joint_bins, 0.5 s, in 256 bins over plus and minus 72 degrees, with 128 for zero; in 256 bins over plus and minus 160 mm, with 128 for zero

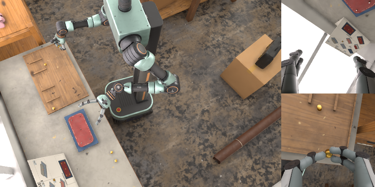R joints -1 8 95 5 -76 66, 485 -295 947, 31 -5 -95, 40 -90 18, 9, tips 0 -14 129, 12 11 130, -12 13 131. L joints -48 25 136 -58 -40 19, 386 370 1171, 90 36 -23, -43 78 -45, 126, tips 0 75 145, 12 -74 147, -12 -74 147. Torso joints 945. Base. Camera 311 817 2539, -18 -33 -93, -94 32 7

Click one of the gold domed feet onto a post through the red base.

128 128 128 128 128 128 0 128 128 128 128 128 128 128 128 128 128 128 128 128 128 128 255 128 128 128 128 128 128 128 128 128 128 129 129 144
